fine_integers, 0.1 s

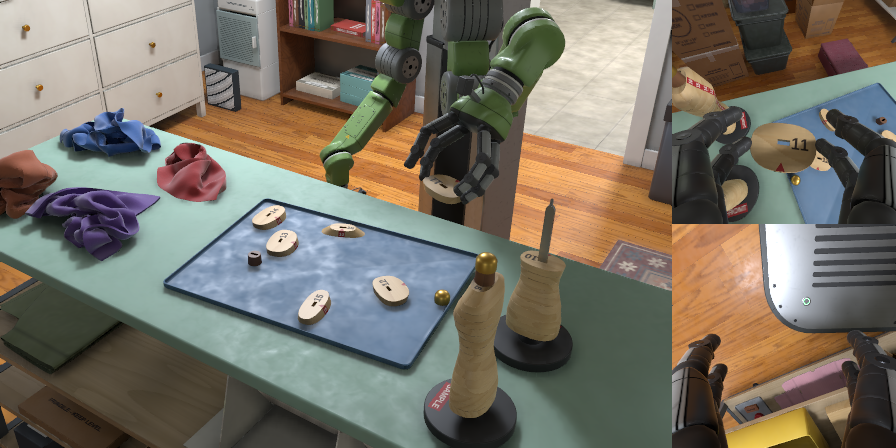R 179 -182 447, 0 0 -100, 0 100 0, 126, tips 18 -74 147, 18 74 147, -18 74 147, -18 -74 147. L 456 606 1077, 70 9 -70, 14 -99 1, 87, tips 18 51 147, 18 -51 147, -18 -43 148, -18 44 147. Base. Camera 1110 1413 1627, -43 -74 -52, -86 51 -1
17893,-18214,44696,-5,-31400,7,12610,1842,-7387,14666,1842,7366,14673,-1842,7366,14673,-1842,-7370,14671,45599,60556,107653,-28535,-2040,-11900,8664,1842,5119,14660,1842,-5145,14677,-1842,-4349,14756,-1842,4351,14717,0,0,0

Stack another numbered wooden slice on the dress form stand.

17924,-18233,44697,-1,-31405,4,12610,1842,-7381,14668,1842,7362,14675,-1842,7362,14675,-1842,-7362,14674,42388,64217,108939,-27943,-3553,-11644,8653,1842,5107,14661,1842,-5130,14681,-1842,-3344,14722,-1842,3361,14682,-1,6,1
